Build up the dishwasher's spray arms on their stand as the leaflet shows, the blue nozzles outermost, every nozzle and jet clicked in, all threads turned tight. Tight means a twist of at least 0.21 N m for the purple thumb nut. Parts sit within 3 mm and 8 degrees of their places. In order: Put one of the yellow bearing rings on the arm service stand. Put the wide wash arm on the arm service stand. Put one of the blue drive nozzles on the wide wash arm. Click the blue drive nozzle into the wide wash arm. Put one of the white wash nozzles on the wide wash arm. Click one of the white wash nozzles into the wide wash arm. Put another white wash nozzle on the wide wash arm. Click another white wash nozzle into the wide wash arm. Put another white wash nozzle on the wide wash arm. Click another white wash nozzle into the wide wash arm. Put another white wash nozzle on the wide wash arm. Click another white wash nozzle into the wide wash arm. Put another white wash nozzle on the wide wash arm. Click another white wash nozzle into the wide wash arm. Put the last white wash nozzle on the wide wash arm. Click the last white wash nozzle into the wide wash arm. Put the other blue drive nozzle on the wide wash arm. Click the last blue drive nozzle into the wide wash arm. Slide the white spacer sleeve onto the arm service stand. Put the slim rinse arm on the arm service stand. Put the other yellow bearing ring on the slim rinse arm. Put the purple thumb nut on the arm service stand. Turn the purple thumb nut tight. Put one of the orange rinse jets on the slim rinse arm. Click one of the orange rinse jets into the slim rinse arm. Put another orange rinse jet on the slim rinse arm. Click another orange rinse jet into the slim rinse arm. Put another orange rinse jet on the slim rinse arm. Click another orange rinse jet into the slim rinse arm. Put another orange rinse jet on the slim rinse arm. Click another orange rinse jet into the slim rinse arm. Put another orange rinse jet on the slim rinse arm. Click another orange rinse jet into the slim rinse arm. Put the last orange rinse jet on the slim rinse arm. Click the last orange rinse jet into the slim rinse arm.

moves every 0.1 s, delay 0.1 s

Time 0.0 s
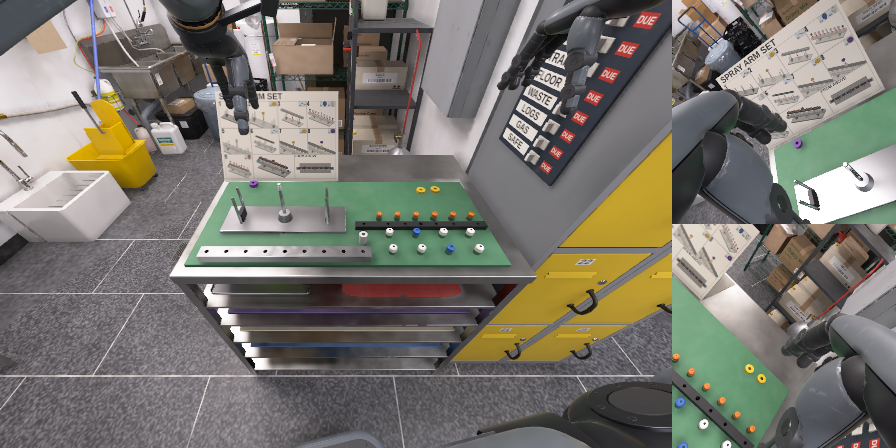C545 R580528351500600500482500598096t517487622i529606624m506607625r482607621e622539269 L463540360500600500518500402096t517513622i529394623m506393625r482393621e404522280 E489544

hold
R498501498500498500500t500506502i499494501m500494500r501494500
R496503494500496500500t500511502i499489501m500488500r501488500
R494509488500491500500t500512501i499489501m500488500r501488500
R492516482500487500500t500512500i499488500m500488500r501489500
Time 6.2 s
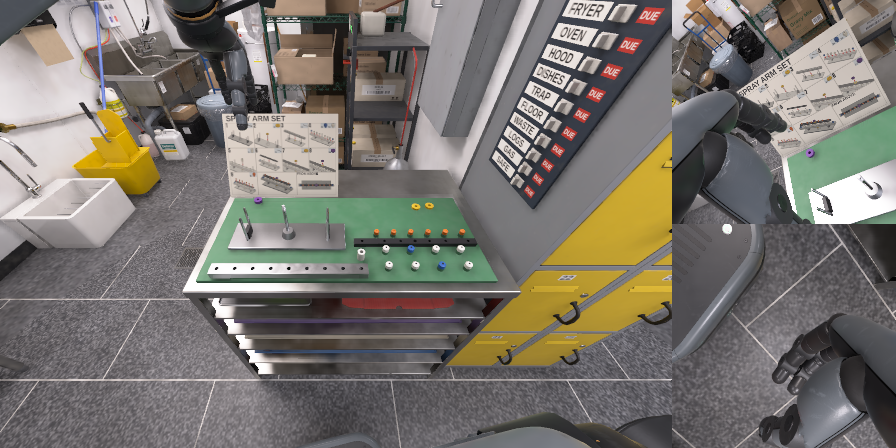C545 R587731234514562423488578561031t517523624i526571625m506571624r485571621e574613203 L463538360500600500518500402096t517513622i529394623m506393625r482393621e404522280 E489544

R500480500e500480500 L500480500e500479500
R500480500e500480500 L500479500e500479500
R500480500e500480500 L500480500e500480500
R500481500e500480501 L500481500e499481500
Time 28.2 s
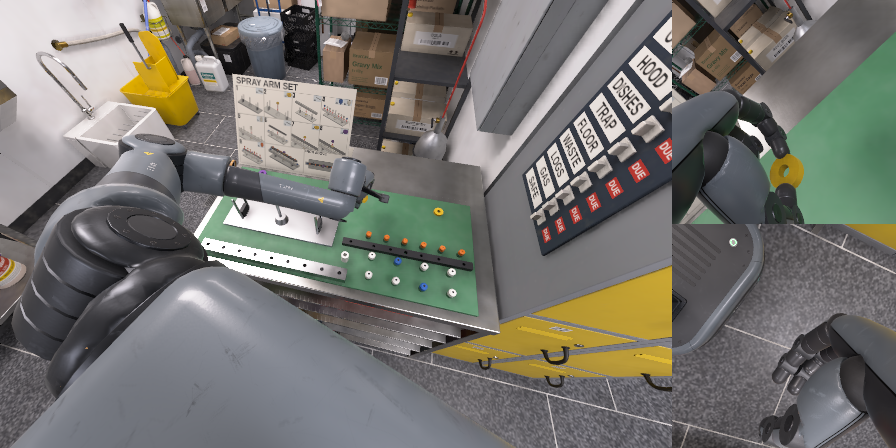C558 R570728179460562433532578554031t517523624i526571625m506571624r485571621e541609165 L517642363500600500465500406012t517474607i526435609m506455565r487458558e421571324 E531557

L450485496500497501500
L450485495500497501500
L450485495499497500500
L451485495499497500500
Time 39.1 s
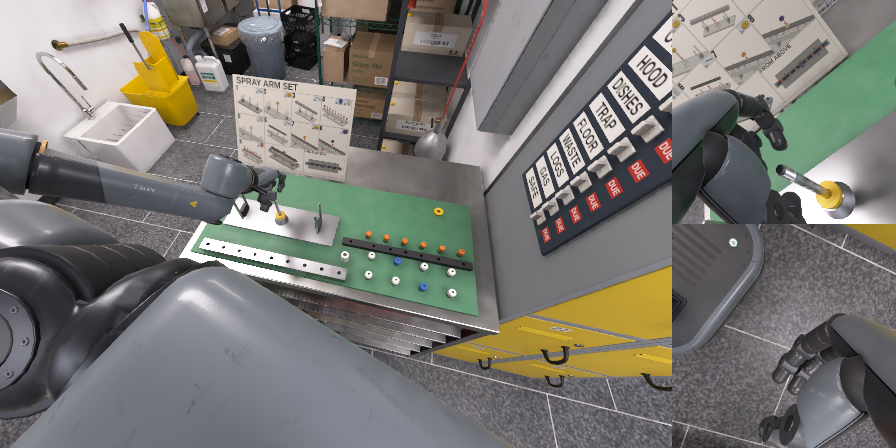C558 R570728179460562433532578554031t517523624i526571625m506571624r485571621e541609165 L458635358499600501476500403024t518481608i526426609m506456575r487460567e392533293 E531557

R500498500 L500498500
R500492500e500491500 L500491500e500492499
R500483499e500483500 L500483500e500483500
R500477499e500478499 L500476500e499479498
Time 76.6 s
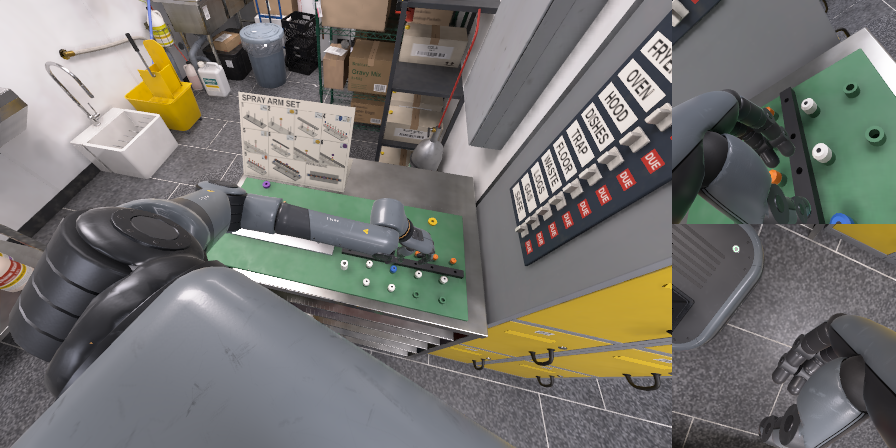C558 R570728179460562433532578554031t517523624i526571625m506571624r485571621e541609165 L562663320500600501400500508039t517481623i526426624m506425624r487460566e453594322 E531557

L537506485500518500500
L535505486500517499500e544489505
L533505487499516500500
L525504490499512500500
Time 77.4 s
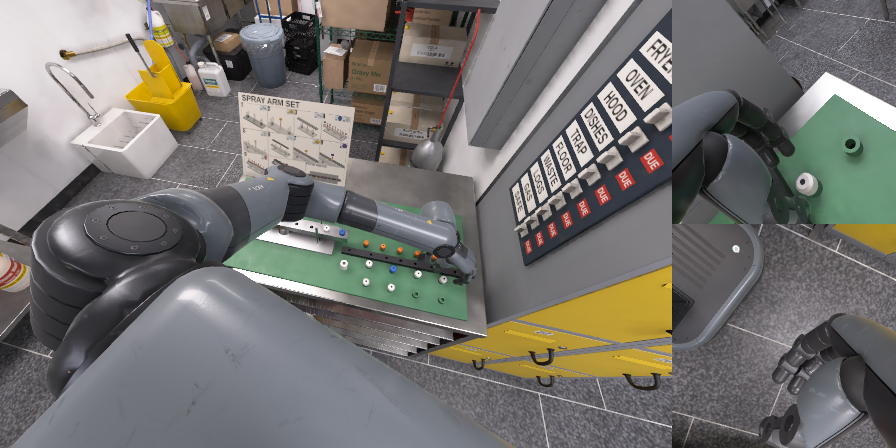C558 R570728179460562433532578554031t517523624i526571625m506571624r485571621e541609166 L584666311500600500410500543039t517481623i526426624m506425624r487460566e478589323 E531557

L499500501500500500500
hold
L500501500t500497500i500502500m500502500
L500507498t500492500i499508500m500508500
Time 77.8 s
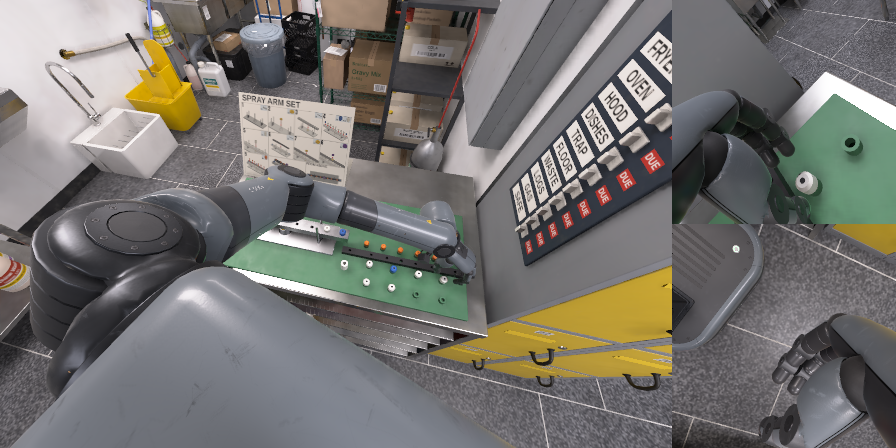C558 R570728179460562433532578554031t517523624i526571625m506571624r485571621e541609165 L584666311500600500410500544039t517481623i526426624m506425624r487460566e479589322 E531557

L500514497t500488500i499511500m500512500
L500517498t500489500i499511500m500512500
L500516499t500498500i500501500m500501500
L500510500t501489497i500506499m500505498r500500498
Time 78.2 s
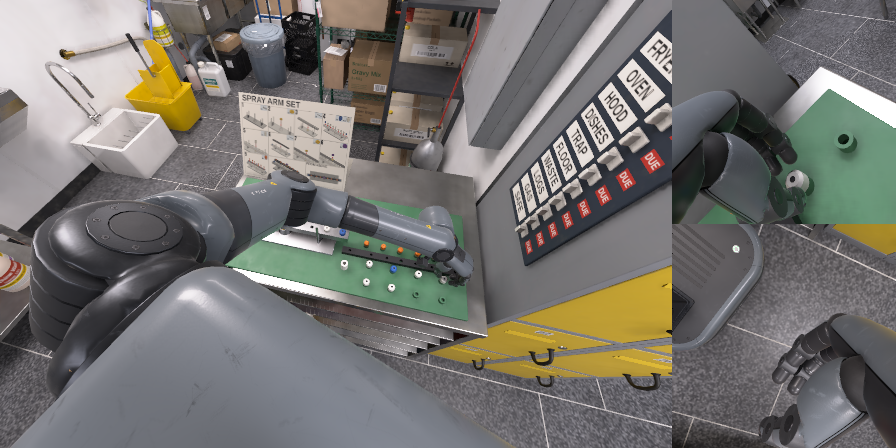C558 R570728179460562433532578554031t517523624i526571625m506571624r485571621e541609165 L584672311500600500410500543015t517469623i525437625m506438625r487460566e480591320 E531557

Lt500499500i500502500m500502500r500500501
Lt501487496i499508498m500508497r500500499
Lt503477491i499513495m500511495r500500497
Lt503474489i499513495m500512494r500500497
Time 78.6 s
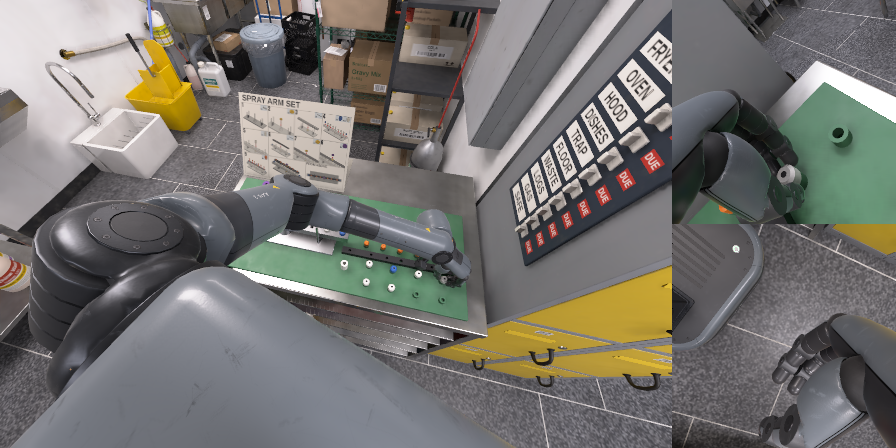C558 R570728179460562433532578554031t517523624i526571625m506571624r485571621e541609165 L584674311500600500410500543012t517467623i525438624m506440624r487460566e481592320 E531557

Lt502483494i499509497m500507497r500500497
Lr500500497
hold
Lt502485495i499509497m500506498r500500497
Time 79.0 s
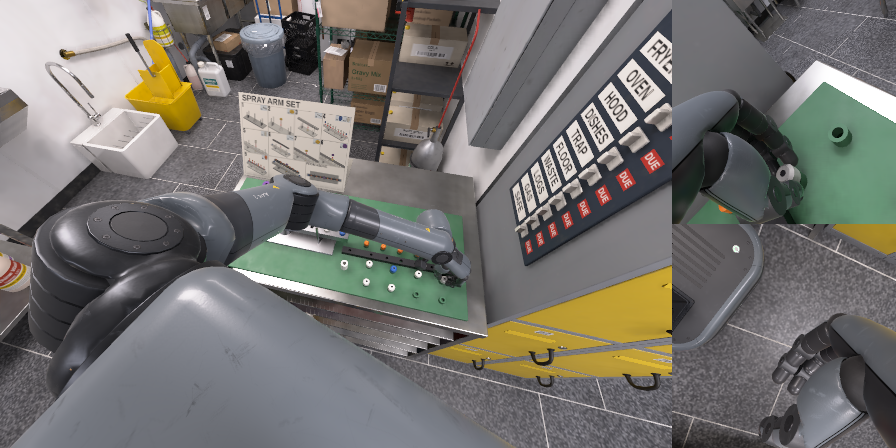C558 R570728179460562433532578554031t517523624i526571625m506571624r485571621e541609165 L584674311500600500410500543011t517466623i525438624m506440623r487460561e481592320 E531557

L500498500t502486496r500499497
L500492500t502487496i499508498
L499485500r500499498
L495479502500497500500t502488496i499507498m500505498r500499498
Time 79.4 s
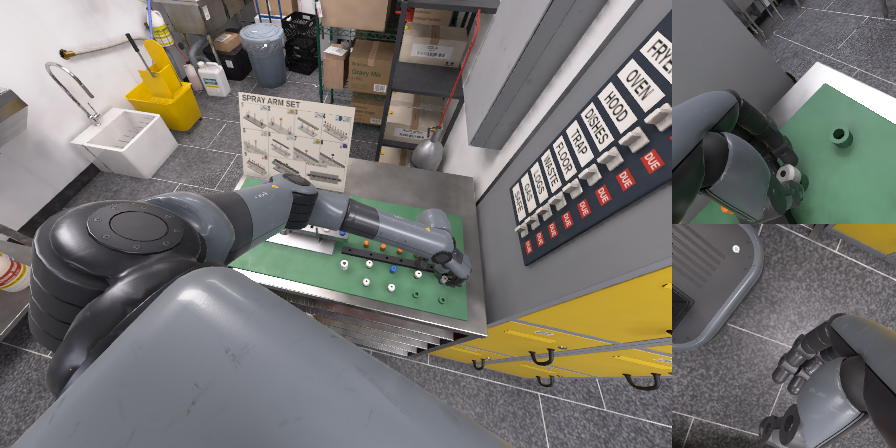C558 R570728179460562433532578554031t517523624i526571625m506571624r485571621e541609165 L584672311500600500410500543011t517467623i525438624m506440624r487459558e479591321 E531557

L489477504500494500500t501488496r500499499
L479483507500489500500r500499499
L472490510500485500500t501486495i499509497m500506497
L467493513500483500500t502484495m500507497
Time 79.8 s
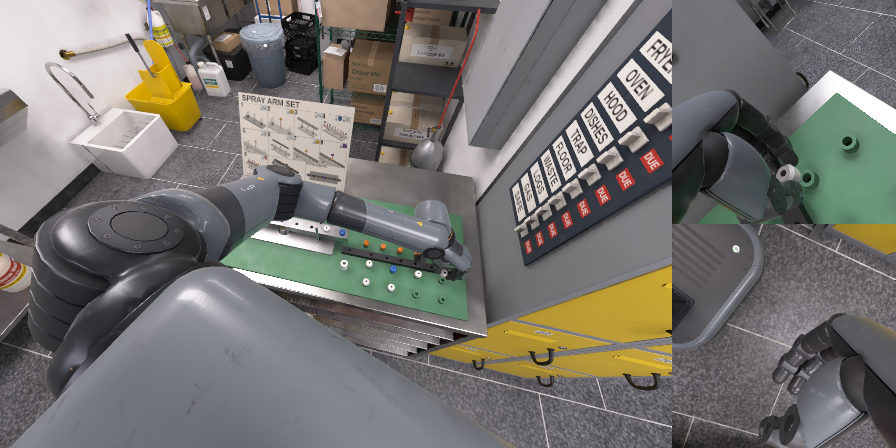C558 R570728179460562433532578554031t517523624i526571625m506571624r485571621e541609165 L577663313500600500405500532011t517467623i525438625m506440624r486457556e467590324 E531557

L466493513500483500500t502483494i499510497m500508497
L466493513500483500500t502482493i499510496
L466493513500482500500
L466493513500482500500t502483494
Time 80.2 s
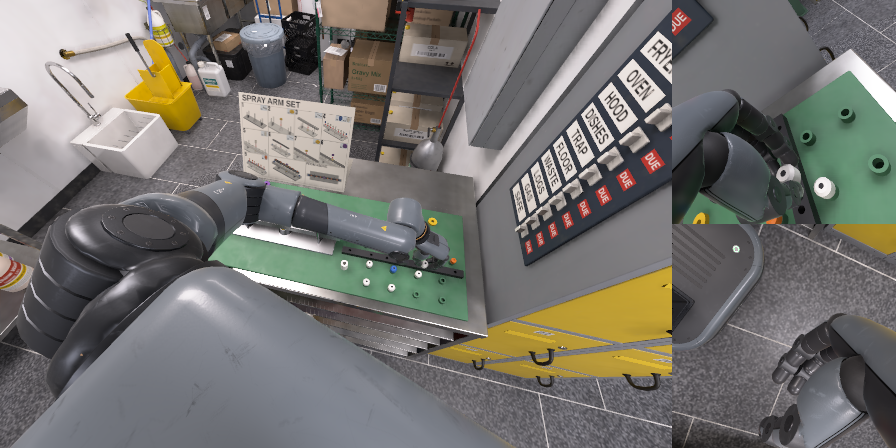C558 R570728179460562433532578554031t517523624i526571625m506571624r485571621e541609165 L563660319500600500400500506011t517466622i525438624m506440624r486457556e449593321 E531557

L466493513500482500500
L466494513500482501500t503481493i499511496m500509496e467500489
L466494513500482501500
L467493513500482500500
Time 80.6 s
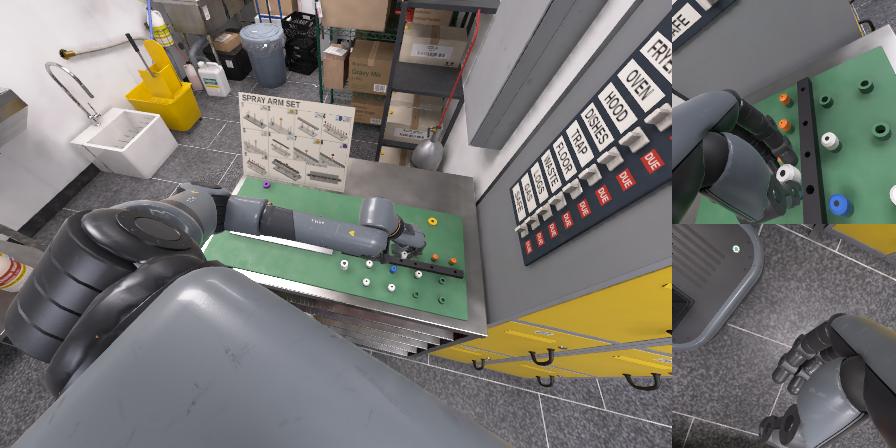C558 R570728179460562433532578554031t517523624i526571625m506571624r485571621e541609165 L548657325500600500402500479011t517466622i525438624m506440624r486457556e433594316 E531557

L467493513500482500500
L466493513500483501500
L466493513500483501500
L467493513500482500500
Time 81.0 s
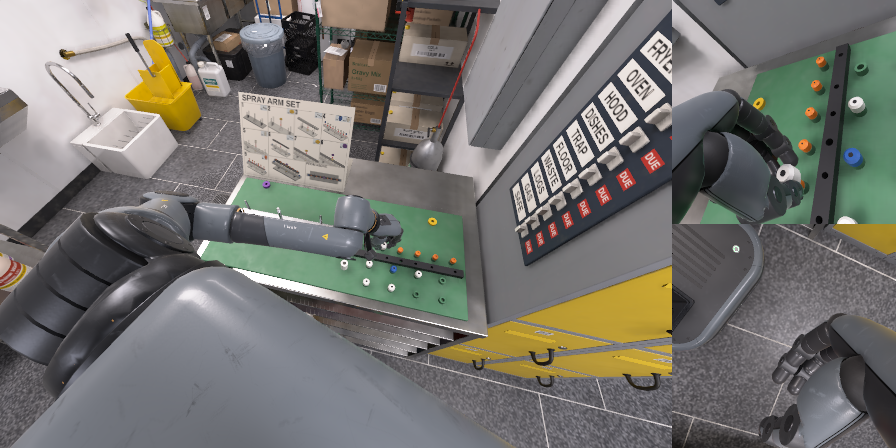C558 R570728179460562433532578554031t517523624i526571625m506571624r485571621e541609165 L533653331500600500411500454011t517466622i525438624m506440624r486457556e421592310 E531557

L467493513500482500500
L466493513501482501500
L466493513501482501500
L467493513500482500500e481489488
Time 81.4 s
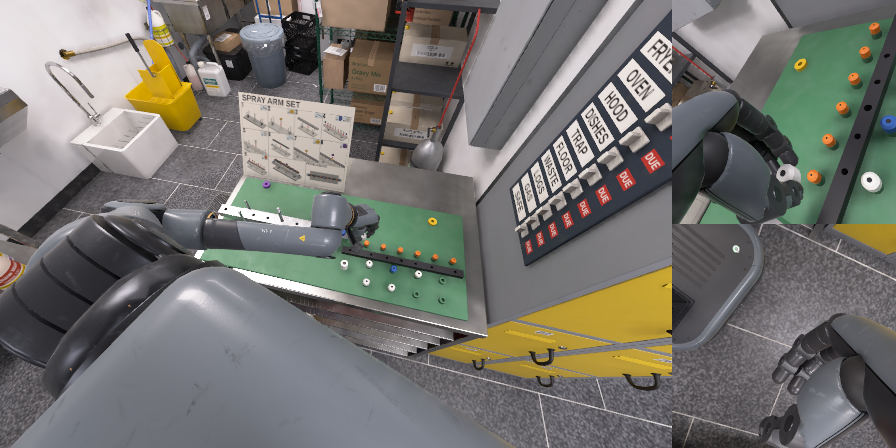C558 R570728179460562433532578554031t517523624i526571625m506571624r485571621e541609165 L519650337500600500427500431011t517466622i525438624m506440624r486457556e411590303 E531557

L467493513500482500500t502482494
L466493513500482501500t502485495i499509497m500507497
L466493513500482501500t502483494i499510497m500508496
L467492513501483500500t502482494
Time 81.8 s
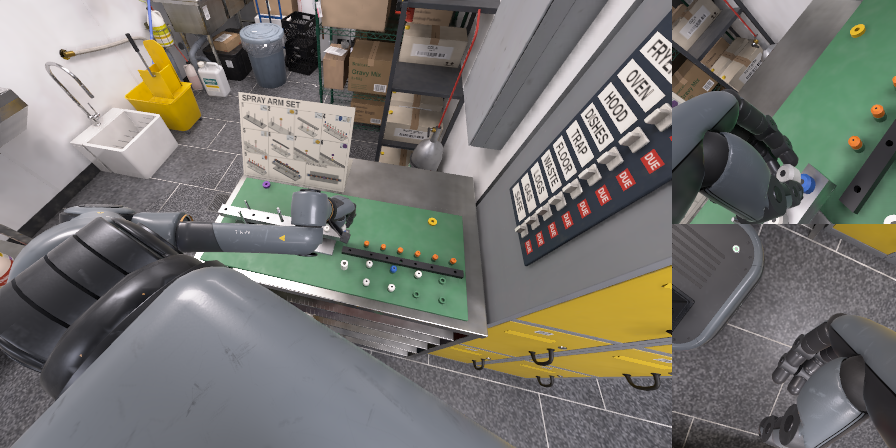C558 R570728179460562433532578554031t517523624i526571625m506571624r485571621e541609165 L504647343500600500449500414011t517467623i525438624m506440624r486457556e403585297 E531557

L467493513501483501500
L468494513500482501500e489488493
L470497512500483500500e491490493
L476509510500487500500t502486495i499509497m500507497
